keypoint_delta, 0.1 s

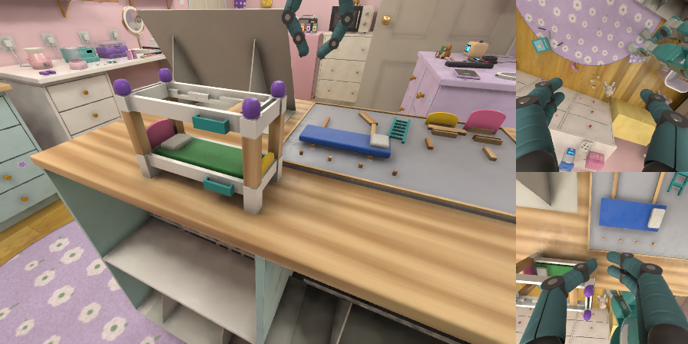R 92 45 426, -1 100 1, 96 2 -28, 13, tips 0 -15 146, 12 15 147, -12 15 146. L -409 -40 -232, 0 100 0, 100 0 -7, 112, tips 0 66 145, 12 -64 147, -12 -64 147. Base. Head -46 35. Camera 1057, 0 57 82, 100 0 0

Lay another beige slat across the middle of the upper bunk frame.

R548501541497500499507500501t500500500i500500500m500500500 L500500500504500500495500500t500500500i500499500m500499500 B500500500
